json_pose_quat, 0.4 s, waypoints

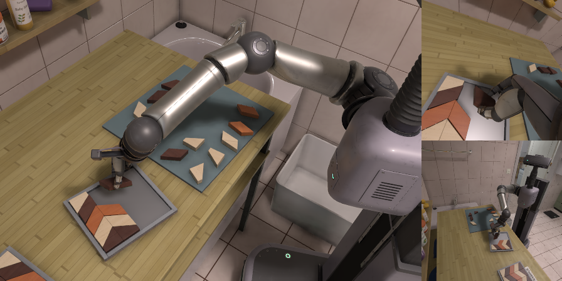R 605 69 865, 13 38 -91, 48 -83 -28, 16, tips 13 18 105, 13 55 105, 6 38 52, -9 36 47. Base. Camera 350 564 1618, 6 -66 -75, -98 -18 8
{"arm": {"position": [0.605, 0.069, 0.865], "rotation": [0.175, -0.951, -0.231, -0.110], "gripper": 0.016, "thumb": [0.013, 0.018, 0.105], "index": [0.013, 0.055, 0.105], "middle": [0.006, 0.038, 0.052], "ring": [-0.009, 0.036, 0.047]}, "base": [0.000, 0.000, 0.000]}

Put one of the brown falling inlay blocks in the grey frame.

{"arm": {"position": [0.621, 0.095, 0.849], "rotation": [0.177, -0.968, -0.125, -0.128], "gripper": 0.000, "thumb": [0.014, 0.031, 0.102], "index": [0.014, 0.043, 0.102], "middle": [0.006, 0.038, 0.053]}}
